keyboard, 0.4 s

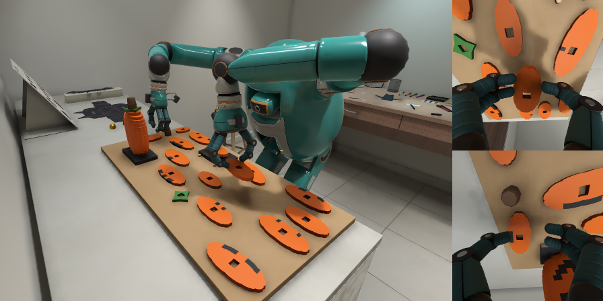R -258 346 883, -12 99 -10, 61 0 -80, 50, tips 0 -34 132, 12 33 132, -12 33 132. L 23 314 562, 8 99 -15, 86 1 51, 37, tips 0 29 130, 12 -24 131, -12 -27 131. Base. Camera 1206, 1 44 90, 100 -1 0

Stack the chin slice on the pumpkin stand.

R> a15 f15 w8 e4 L> a29 r66 w66 q5 x14
